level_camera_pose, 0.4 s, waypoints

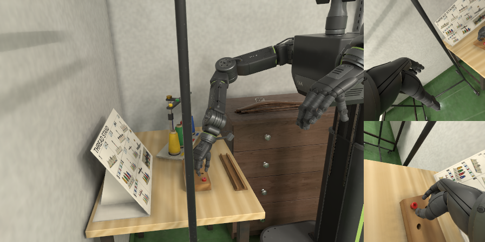R 48 536 866, 1 100 0, -71 0 -71, 15, tips 12 20 104, 12 59 105, 6 36 63, -9 33 56, -18 33 50. L 285 208 517, 0 100 0, 99 0 14, 81, tips 13 10 103, 18 -89 104, 3 -90 105, -11 -90 102, -24 -88 86. Base. Camera 605, -2 35 94, 100 6 0
R512634467501600500429500429015t500500500i500500500m500500500r500500500l500500500 L571552379500600500599500514081t500500500i500500500m500500500r500500500l500500500 B500500500

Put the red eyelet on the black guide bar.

R512636466500600500429500429016t500499500l501499499
